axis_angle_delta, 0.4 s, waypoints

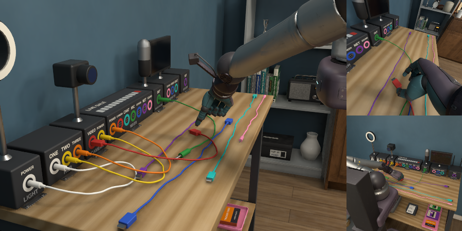R 456 41 853, 45 0 -89, -1 -100 0, 22, tips 15 21 125, 15 73 126, 6 44 74, -10 40 66, -22 39 60. Base. Camera 184 998 1196, 33 -89 -32, -94 -35 0

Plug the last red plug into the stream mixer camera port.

position: 0.0 0.3 0.9; rotation: 0.00 -0.01 -1.00 11.3; gripper: 1.1; thumb: 0.1 0.7 -0.2; index: 0.1 -0.7 -0.2; middle: 0.0 0.0 0.0; ring: 0.0 0.0 0.0; little: 0.0 0.1 -0.1
base: 0.0 0.0 0.0
